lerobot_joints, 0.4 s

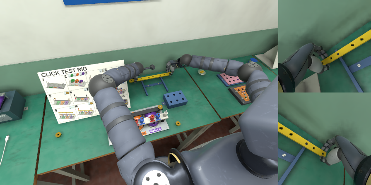R joints 84 33 -100 75 57 -52 57, 696 -185 34, -1 0 -100, 100 -1 -1, 22, tips 15 28 125, 24 65 126, 6 66 125, -10 40 66, -22 39 60. L joints 96 16 -124 70 69 -43 72, 698 90 34, 0 0 -100, -100 1 1, 26, tips 15 -26 124, 24 -67 125, 6 -67 125, -10 -40 66, -22 -39 59. Torso joints 640. Base. Camera 67 280 742, 57 -21 -79, -29 -96 5
{"right_j1.pos": 83.9, "right_j2.pos": 33.0, "right_j3.pos": -99.8, "right_j4.pos": 74.7, "right_j5.pos": 57.3, "right_j6.pos": -51.7, "right_j7.pos": 57.2, "right_grip.pos": 23, "right_thumb_x.pos": 14.6, "right_thumb_y.pos": 28.1, "right_thumb_z.pos": 124.6, "right_index_x.pos": 23.6, "right_index_y.pos": 64.6, "right_index_z.pos": 126.0, "right_middle_x.pos": 6.0, "right_middle_y.pos": 66.4, "right_middle_z.pos": 125.4, "right_ring_x.pos": -10.0, "right_ring_y.pos": 39.9, "right_ring_z.pos": 66.3, "right_little_x.pos": -21.5, "right_little_y.pos": 38.8, "right_little_z.pos": 59.8, "left_j1.pos": 96.5, "left_j2.pos": 15.7, "left_j3.pos": -123.6, "left_j4.pos": 69.7, "left_j5.pos": 68.8, "left_j6.pos": -43.5, "left_j7.pos": 71.6, "left_grip.pos": 27, "left_thumb_x.pos": 15.0, "left_thumb_y.pos": -26.1, "left_thumb_z.pos": 124.1, "left_index_x.pos": 24.1, "left_index_y.pos": -67.0, "left_index_z.pos": 125.2, "left_middle_x.pos": 6.1, "left_middle_y.pos": -66.6, "left_middle_z.pos": 125.3, "left_ring_x.pos": -10.1, "left_ring_y.pos": -40.0, "left_ring_z.pos": 65.7, "left_little_x.pos": -21.8, "left_little_y.pos": -39.4, "left_little_z.pos": 59.2, "t1.pos": 639.8, "forward.pos": 0.0, "left.pos": 0.0, "turn_left.pos": 0.0}

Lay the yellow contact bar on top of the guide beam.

{"right_j1.pos": 84.2, "right_j2.pos": 32.6, "right_j3.pos": -101.5, "right_j4.pos": 74.3, "right_j5.pos": 57.4, "right_j6.pos": -50.4, "right_j7.pos": 58.2, "right_grip.pos": 6, "right_thumb_x.pos": 15.5, "right_thumb_y.pos": 34.1, "right_thumb_z.pos": 123.5, "right_index_x.pos": 23.4, "right_index_y.pos": 58.0, "right_index_z.pos": 125.0, "right_middle_x.pos": 6.0, "right_middle_y.pos": 61.5, "right_middle_z.pos": 125.4, "right_ring_x.pos": -10.1, "right_ring_y.pos": 39.9, "right_ring_z.pos": 66.3, "right_little_x.pos": -21.6, "right_little_y.pos": 38.8, "right_little_z.pos": 59.5, "left_j1.pos": 95.9, "left_j2.pos": 15.6, "left_j3.pos": -123.8, "left_j4.pos": 69.6, "left_j5.pos": 68.0, "left_j6.pos": -43.0, "left_j7.pos": 72.4, "left_grip.pos": 18, "left_thumb_x.pos": 15.0, "left_thumb_y.pos": -28.0, "left_thumb_z.pos": 124.2, "left_index_x.pos": 24.1, "left_index_y.pos": -60.5, "left_index_z.pos": 125.2, "left_middle_x.pos": 6.1, "left_middle_y.pos": -63.9, "left_middle_z.pos": 125.5, "left_ring_x.pos": -10.1, "left_ring_y.pos": -40.0, "left_ring_z.pos": 65.8, "left_little_x.pos": -21.6, "left_little_y.pos": -39.3, "left_little_z.pos": 59.2, "t1.pos": 638.0, "forward.pos": 0.1, "left.pos": 0.0, "turn_left.pos": 0.0}
